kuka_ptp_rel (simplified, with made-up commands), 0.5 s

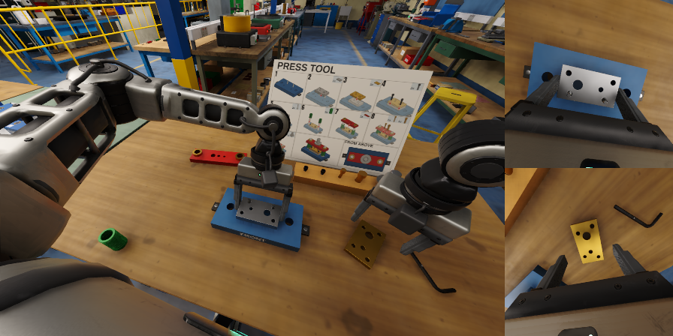R joints 82 53 -82 128 87 -94 -79, 340 -173 68, 0 0 -100, -44 -90 0, 85. L joints 91 30 -100 108 -72 85 78, 323 78 41, -35 -2 -94, -5 100 0, 100. Torso joints 410. Base. Head 19 46. Camera 117 26 404, 66 22 -72, 32 -95 0

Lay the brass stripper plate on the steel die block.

R: PTP_REL {A1 -5.92, A2 -0.60, A3 -4.08, A4 -1.36, A5 -8.43, A6 4.44, A7 -0.44}
L: PTP_REL {A1 0.00, A2 0.03, A3 0.00, A4 0.05, A5 -0.02, A6 -0.02, A7 0.01}
L: GRIP(89.5)
